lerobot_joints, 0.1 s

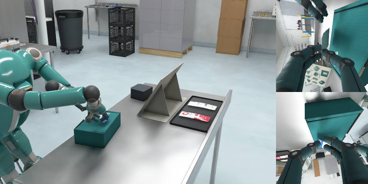R joints 96 46 -57 46 116 -88 -153, 634 -138 152, -9 60 -80, -99 5 15, 5, tips 0 -11 145, 12 10 147, -12 11 147. L joints 67 12 -48 111 -18 -97 58, 559 -46 170, 94 -4 -34, -34 2 -94, 0, tips 0 7 144, 12 -7 146, -12 -5 146. Torso joints 438. Base. Camera 1084 -1325 797, -20 91 -37, 98 22 1
{"right_j1.pos": 96.0, "right_j2.pos": 46.1, "right_j3.pos": -57.3, "right_j4.pos": 46.4, "right_j5.pos": 115.7, "right_j6.pos": -88.5, "right_j7.pos": -152.8, "right_grip.pos": 4, "right_thumb_x.pos": 0.0, "right_thumb_y.pos": -11.5, "right_thumb_z.pos": 145.3, "right_index_x.pos": 11.5, "right_index_y.pos": 10.4, "right_index_z.pos": 146.9, "right_middle_x.pos": -11.5, "right_middle_y.pos": 10.7, "right_middle_z.pos": 146.8, "left_j1.pos": 66.7, "left_j2.pos": 12.3, "left_j3.pos": -48.1, "left_j4.pos": 111.5, "left_j5.pos": -18.1, "left_j6.pos": -97.1, "left_j7.pos": 58.3, "left_grip.pos": 0, "left_thumb_x.pos": 0.0, "left_thumb_y.pos": 7.4, "left_thumb_z.pos": 144.5, "left_index_x.pos": 11.5, "left_index_y.pos": -6.6, "left_index_z.pos": 145.8, "left_middle_x.pos": -11.5, "left_middle_y.pos": -5.1, "left_middle_z.pos": 146.1, "t1.pos": 437.9, "forward.pos": 0.0, "left.pos": 0.0, "turn_left.pos": 0.0}

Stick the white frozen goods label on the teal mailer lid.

{"right_j1.pos": 96.0, "right_j2.pos": 46.0, "right_j3.pos": -57.3, "right_j4.pos": 46.4, "right_j5.pos": 115.7, "right_j6.pos": -88.4, "right_j7.pos": -152.8, "right_grip.pos": 4, "right_thumb_x.pos": 0.0, "right_thumb_y.pos": -11.6, "right_thumb_z.pos": 145.7, "right_index_x.pos": 11.5, "right_index_y.pos": 9.7, "right_index_z.pos": 147.0, "right_middle_x.pos": -11.5, "right_middle_y.pos": 10.9, "right_middle_z.pos": 147.2, "left_j1.pos": 66.9, "left_j2.pos": 11.8, "left_j3.pos": -48.3, "left_j4.pos": 110.0, "left_j5.pos": -18.2, "left_j6.pos": -95.8, "left_j7.pos": 58.7, "left_grip.pos": 0, "left_thumb_x.pos": 0.0, "left_thumb_y.pos": -1.2, "left_thumb_z.pos": 140.3, "left_index_x.pos": 11.5, "left_index_y.pos": 0.0, "left_index_z.pos": 143.0, "left_middle_x.pos": -11.5, "left_middle_y.pos": 1.3, "left_middle_z.pos": 142.9, "t1.pos": 437.9, "forward.pos": 0.1, "left.pos": 0.0, "turn_left.pos": 0.0}
